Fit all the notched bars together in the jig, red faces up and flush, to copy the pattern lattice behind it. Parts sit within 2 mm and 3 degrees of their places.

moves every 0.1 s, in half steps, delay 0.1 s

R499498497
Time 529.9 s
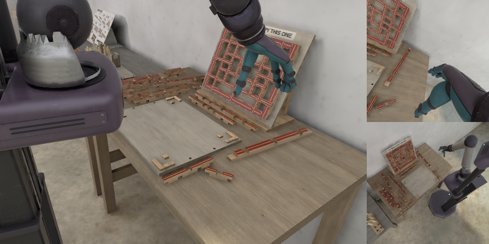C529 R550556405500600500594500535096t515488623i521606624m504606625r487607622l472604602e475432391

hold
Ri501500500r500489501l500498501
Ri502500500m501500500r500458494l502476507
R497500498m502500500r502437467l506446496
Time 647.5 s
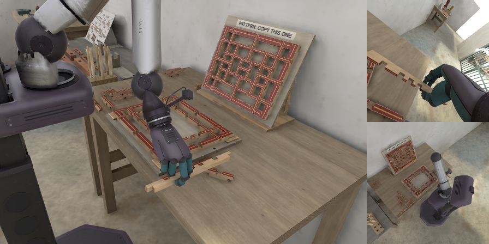C529 R502609385500600499557499418014t515530624i524559625m507559625r490543556l478542551e478483451

B471500501
B471500501
B483500500
hold
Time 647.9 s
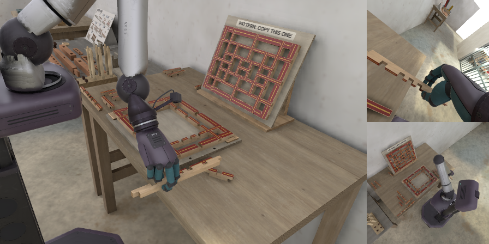C529 R493609379500600500557499418014t515530624i524559625m506559625r490543556l478542551e471482446

hold
hold
hold
hold
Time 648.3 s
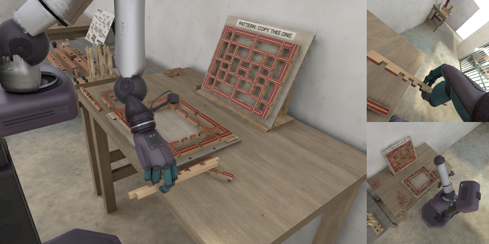C529 R494609379500600499557499418014t515530624i524559625m506559625r490543556l478542551e470483445

hold
hold
R498502499
R498506499
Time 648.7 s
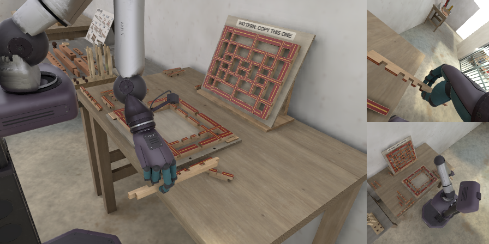C529 R493609379500600499557499418014t515530624i524559625m506559625r490543556l478542551e470483445

R498508499
hold
hold
hold
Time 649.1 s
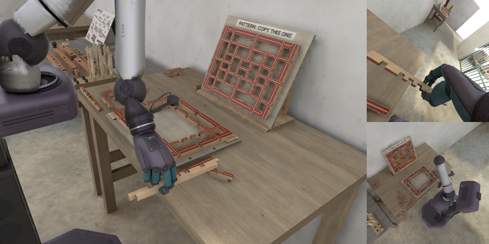C529 R493610379500600499557499418014t515530624i524559625m506559625r490543556l478542551e471484445

hold
R498500499
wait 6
R496500500
hold
hold
R498498499
hold
hold
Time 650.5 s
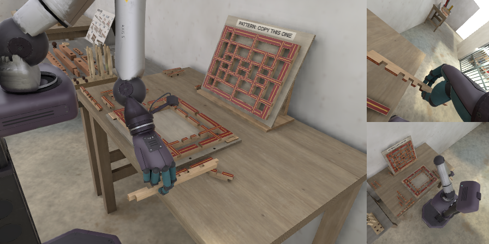C529 R493611379500600499557499418014t515530624i524559625m506559625r490543556l478542551e471484446

R499504497512500507500
R500510496525500517500
R503512490533500523500t504524492m499489495
R504510489536500525500
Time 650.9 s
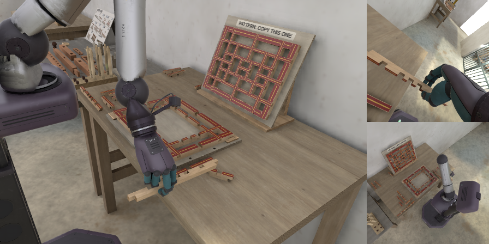C529 R493612379494600508557509418014t515530624i524559625m506559625r490543556l478542551e471481438

R504508489536500525500
R504508489537500524500
R504508489537500524500
R506508490537500524500
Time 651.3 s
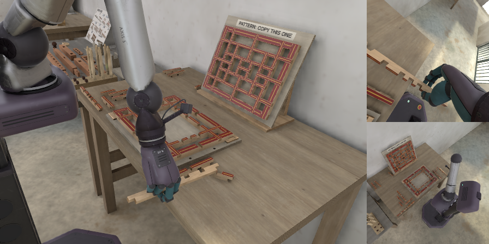C529 R493614379480594528553534423014t515529624i524559625m506558625r490543556l478542551e466474409

R505510491537500524500
R505512491539500525500
R504514493539500525500
R504514493539500525500
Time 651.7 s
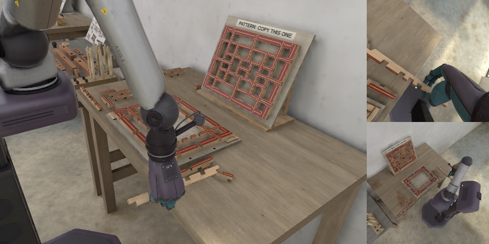C529 R493616378465580549545560434014t515529624i524559625m506558625r490543556l478542551e458479379

R503514495539500525500
R503516495537500524500e497570422
R500516496537500524500e502574432
R500516496536502525500e508578442
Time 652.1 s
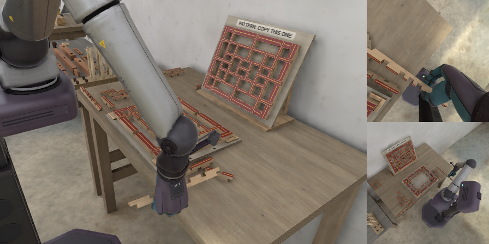C529 R494618377456564563537577447014t516529624i524559625m506558625r490543556l478542551e457487369

R500516496538502526500
R502518497538500526500
R502518497537500524500
R499518497537500524500
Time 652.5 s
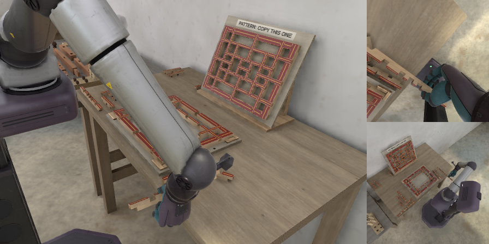C529 R494620377447539576522592468014t516529624i524559625m506558625r490543556l478542551e460504359

R499518497536500525500
R499518497536500525500
R501518498536500525500
R498518499535500523500t502524492i498487495m500490495
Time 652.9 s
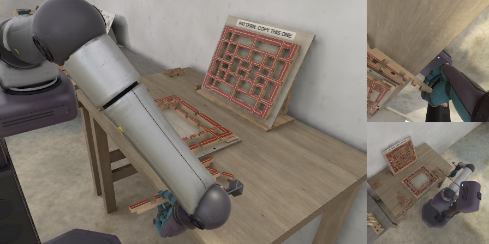C529 R494622376444514581508599488014t516529624i524559625m506558625r490543556l478542551e464521355

R498512499525500517500
hold
R497500501505500503500
hold
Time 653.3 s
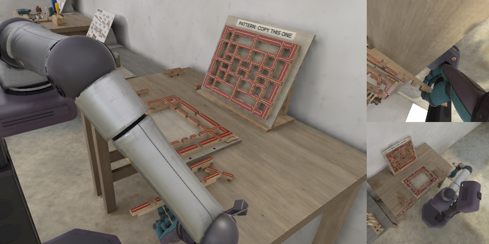C529 R494623376443501582500600499014t516529624i524559625m507558625r490543556l478542551e465530355

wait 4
R501500503
hold
hold
hold
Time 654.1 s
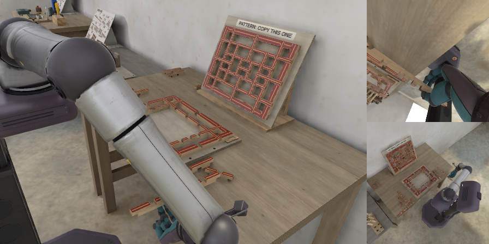C529 R494624376443501582500600500014t516529624i524559625m507558625r490543556l478542551e465530355

hold
R499500502
R499506502
R499510502
R497514501
R497514501
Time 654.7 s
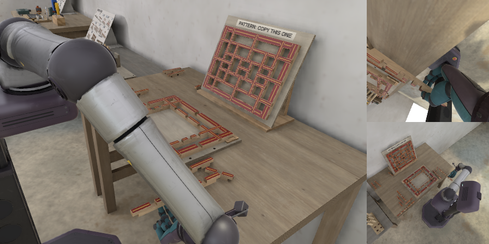C529 R494624376443501582500600500014t516529624i524559625m507558625r490543556l478542551e465531355

R497514501
R499512502
R499512502
R499514502
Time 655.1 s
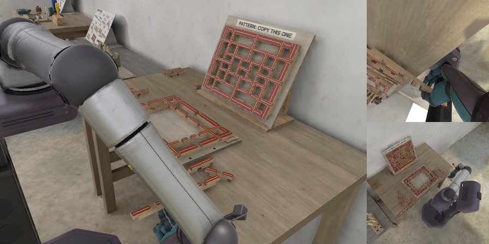C529 R494627376443500582500600500014t516529624i524559625m507558625r490543556l478542551e466534355

R497514501
R497512501
R497510501
R497508501
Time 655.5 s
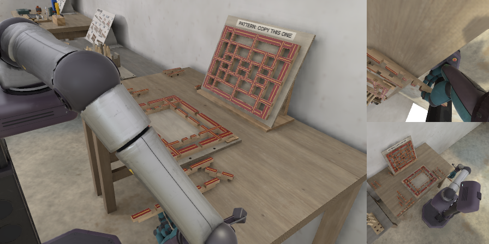C529 R494630376443500582500600500014t515529624i524559625m507558625r490543556l478542551e466536355

R497508501
hold
hold
hold
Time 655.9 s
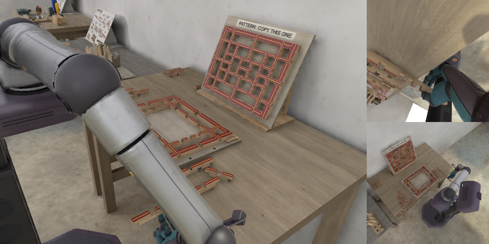C529 R494631376443500582500600500014t514529624i524558625m507559625r490543556l478542551e466537355

hold
R500496500
Rt503519494i498491497m499492497
Rt501507499i499497499m500497499
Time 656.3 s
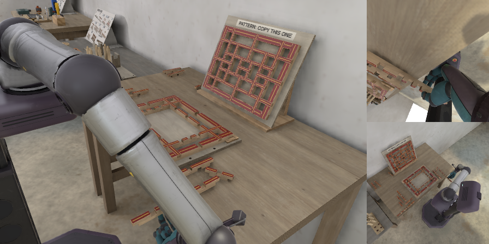C529 R494631376443500582500600500014t514529624i524558625m507559625r490543556l478542551e466537355

R499496502t500499500i500501500m500501500
Rt500497500i500503500m500503500
Rt500496500i500505500m500505500
Rt500491500i500513500m500513500r500500503l501498504
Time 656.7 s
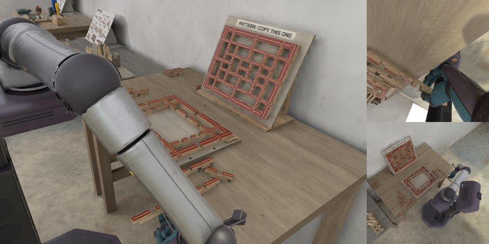C529 R494630376443501582500600500020t514526624i524561625m507561625r490543556l478542551e466536355

Rt500495500i500511500m500510500r500499504l500499503
Ri500506500m499506500r500498507l500498505
Rr500499504l500499503
Rt501501500r500500503
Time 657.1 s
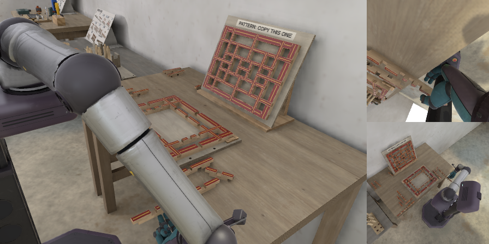C529 R494630376443501582500600500036t514520624i524572625m507572625r490541562l478540555e466536355

R498500499r500500502l501500502
R505500491
R511498481r500500502l500500502
R522498466r500500502l500500502
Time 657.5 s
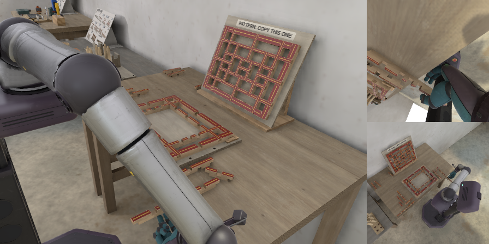C529 R495630375443501582500600500035t515521624i524572625m506572625r490541564l479539558e467538355

R529494457
R525470461r500499501
R517440475e494476494
R507410488
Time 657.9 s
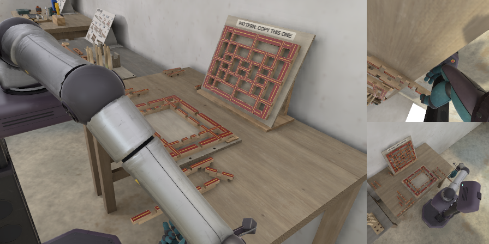C529 R499629370443501582500600500035t515521624i524572625m506572625r490541566l478539559e468542356

R502398497498500499500
R497418501488500493500
R496448502477500484500
R496472502469500478500
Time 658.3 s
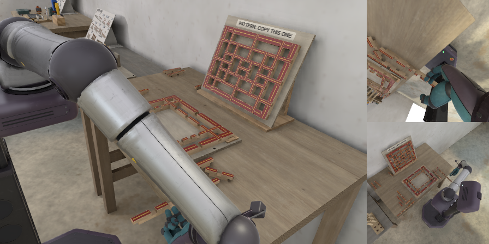C529 R500614368443505582503600496035t515521624i524572625m506572625r490540566l478539559e465524355

R496482502466500476500
R496484502464500475500
R496484502462500474500
R498484503462500474500
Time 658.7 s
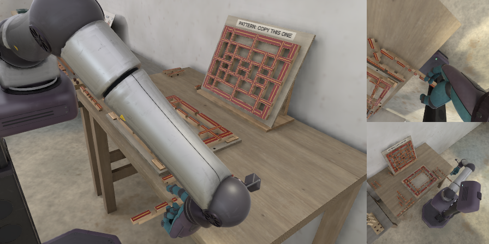C529 R500611368446529579516596477035t515521624i524572625m506572625r490540566l479539559e461507358

R495484504462500474500
R497486505462500474500e474418533
R494486506462500474500
R494486506464500475500
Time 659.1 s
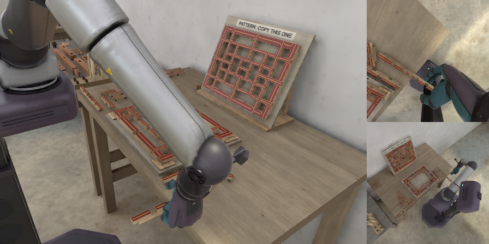C529 R500610369452553570530585456035t515521624i524572625m506572625r490540566l479539559e456492363

R494486506463500476500
R496486507463500476500
R496488507462500474500
R494488506462500474500
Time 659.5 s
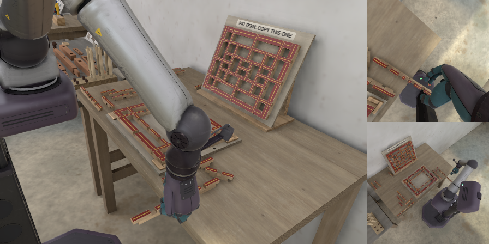C529 R499609369461573556541569440035t515521624i524572625m506572625r490540566l479539559e454481373

R493488508462500474500
R493488508464500475500
R493488508464500475500
R493490508464500475500
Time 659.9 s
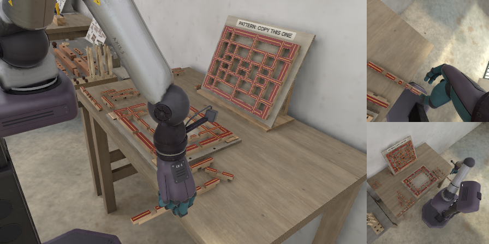C529 R499608369473588539550547427035t515521624i524572625m506572625r490540566l479539559e455473387

R494490510464500475500
R494490510464500475500
R495490509466500476500
R496490507466500476500
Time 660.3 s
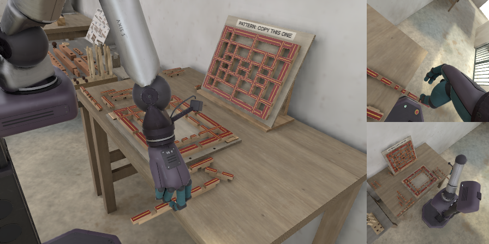C529 R499607370487597519555524420035t515521624i524572625m506572625r490540566l479539559e464471412

R496490507463500476500
R498488503470500480500
hold
hold
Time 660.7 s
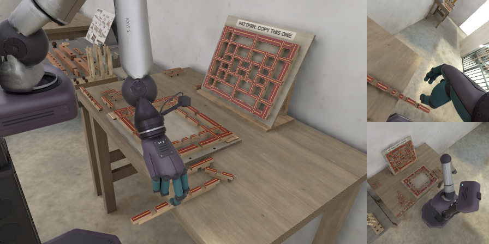C529 R499606370499600501556502417035t515521624i524572625m506572625r490540566l479539559e471480438

hold
hold
hold
R502512520t500505500i500495500m500495500
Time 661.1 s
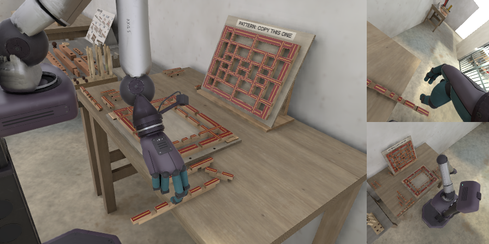C529 R499606370500600500556499417035t515521624i524572625m506572625r490540566l479539559e471481439

R507524543498500499500
R512544567497500498500t500505500i500495500m500495500
R515558578495500497500i500499500m500499500
R512558567495500497500t500510498i499495499m500496499r500500498l500500499
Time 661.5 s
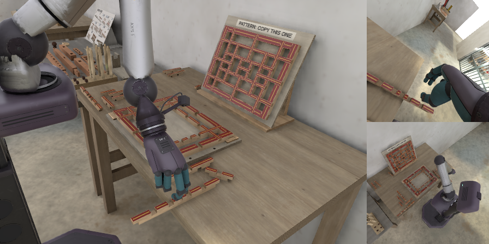C529 R501610377501600498556498417025t515527624i524566625m506567625r490540566l479539559e473489451

R510550547t500503499i500498499m500498499r500500499l501500500
R504532525t501510497i499494499m500494498r500501498l501500498
R501518510499500497500t500496501i500502501m500501501r500500501l500500501
hold
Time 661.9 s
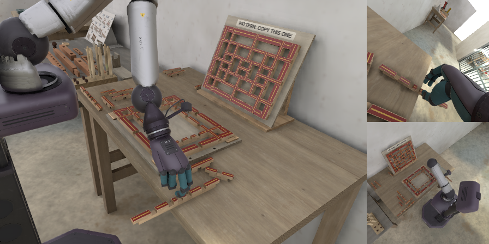C529 R502618385502600496556496417012t516535622i523562624m506562624r490540565l479539558e474498460

hold
R498500499
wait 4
R498500496
hold
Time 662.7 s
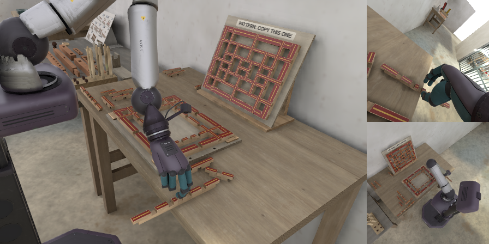C529 R502619385503600496556495417021t515529624i523565625m506565625r490540566l478539560e474499461

hold
hold
R503518499502498501500
R505538499
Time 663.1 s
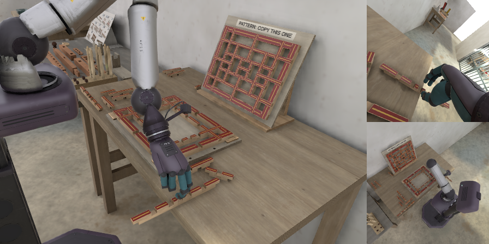C529 R502619385503600496556495418021t515529624i523565625m506565625r490540566l478539560e474499460

R505548499
R504546498
R500534500
R498526499
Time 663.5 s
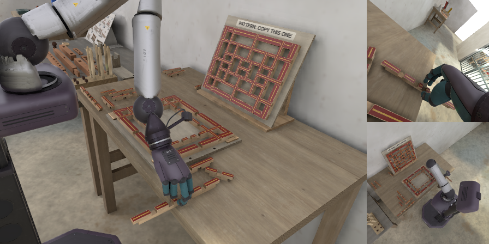C529 R503626385502600497557496418021t515529624i523565625m506565625r490540566l478539560e478507460

hold
Rt500505500i500495500m500495500
Rt500504500
Rt500505500i500494500m500495500
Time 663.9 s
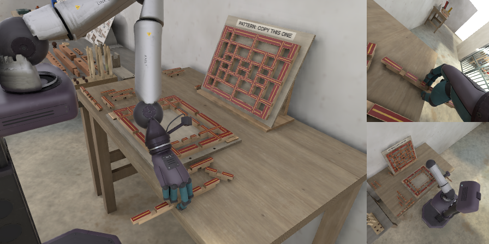C529 R503628385502600497557496418018t515529624i523563626m506563625r490540566l478539560e479508460

Rt500505500i500494500m500495500
Rt500505500i500494500m500495500
R499506497t500507500i500494500m500495500
Rt500504499i500498499m500499499
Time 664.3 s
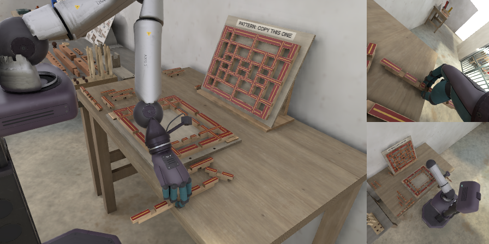C529 R503628385502600497557497418012t515530625i524557626m506557626r490540566l478539560e479508460

Rt500509497i499497498m500498498r500500499l500500499
Rt501514495i499495497m500496497r500500497l501500497
Rt501517495i499494498m500494498
R499500497r500500497l501500497
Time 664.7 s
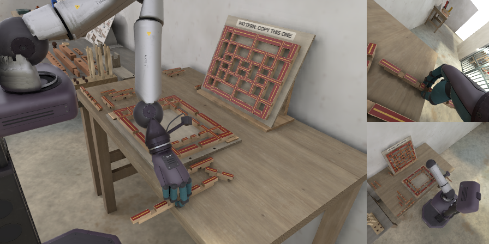C529 R503628385502600497557497418010t515531625i524556625m506556625r490540564l479539558e479508460

R499476497r500500497
R498448503498496499500i498493498m499494497r500500497l500500498
R491428536497478498500t502514496r500500497l500500498
R482426575495458497500
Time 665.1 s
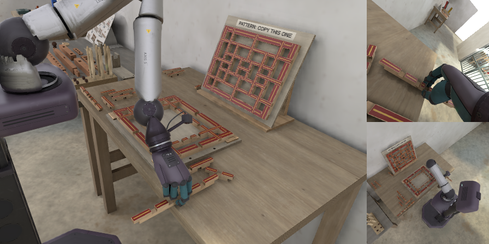C529 R503624386502600497558496419009t515532624i524556626m506557626r491540560l479539555e475501461

R475448612496440495500r500501497l500501498
R472472634494430494500e418494594
R468490643495424493500e420516599
R466498647495422493500i499492497r499501499l500501498e417526595
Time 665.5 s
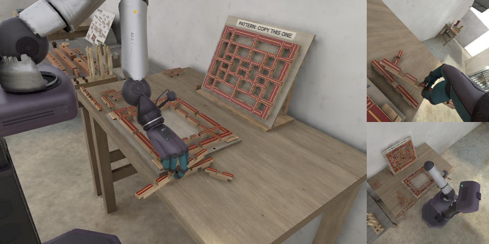C529 R500615404506600495582492443009t515532625i523556626m506557625r491541558l479540553e462498475

R466500647498422492500e419524580
R466500647500422493500e419522569
R466500647501422491500t501514496i498493497r500502499e422520559
R468500648502422492500e424518551
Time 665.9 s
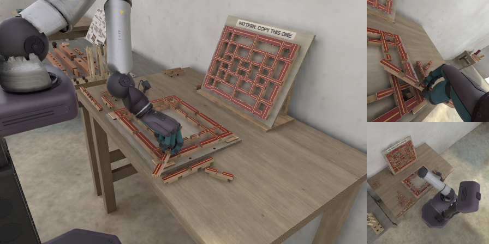C529 R495615429513599497598487485009t515532625i524556626m506557625r490541557l478541551e447502488

R469502646502422492500
R470504644504422493500
R470506640504424493500
R473510632504430493500e454518524
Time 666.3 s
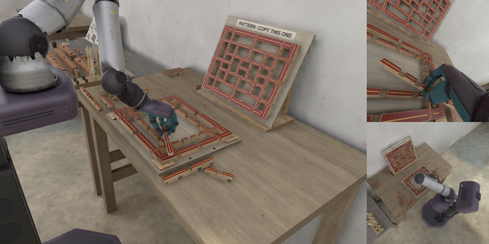C529 R490616454517598504594483529009t515532625i523556625m506557625r490543556l478541551e436504495

R478514607506448494500e462520522
R484518581505468496500e468520519
R490514545
hold
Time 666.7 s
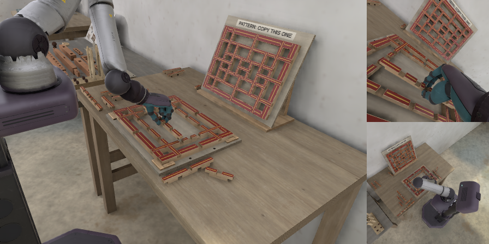C529 R486618472518598511581479554009t515532625i523556625m506557625r490543556l478541551e430506498

R498504503
hold
hold
hold
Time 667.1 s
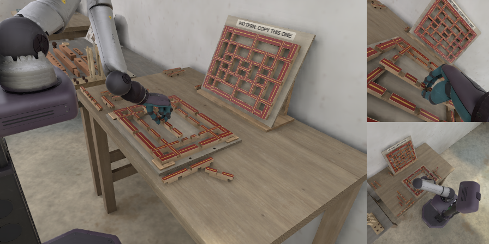C529 R486619474518598512581479555009t515532625i523556625m506557625r490543556l478541551e430507498

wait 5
R502498497
hold
hold
hold
R501504498502500501500
R505508499
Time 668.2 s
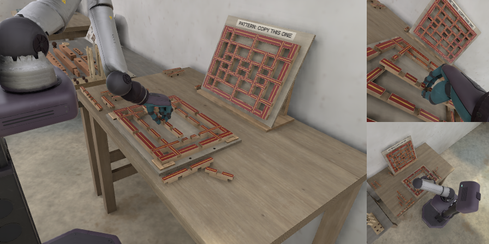C529 R486619474518598512581479555009t515532625i523556625m506557625r490543556l478541551e430507498

R505514499
R503516499502500501500
R499516497
R498512496
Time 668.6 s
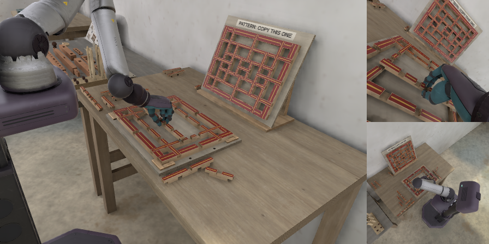C529 R487622474517598512581479555009t515532625i523556625m506556625r490543556l478541551e432510499

R496508495
R496504495
R494502494
R494502494499500502500
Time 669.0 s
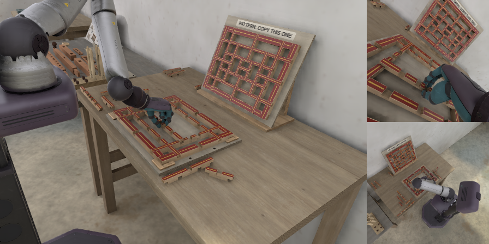C529 R486623474517598513581479555009t515532625i523556625m506556625r490543556l478541551e433511499

R499502497493500512500
R504502500485500522500
R506504501483500525500
R506506501486500520500e506462482
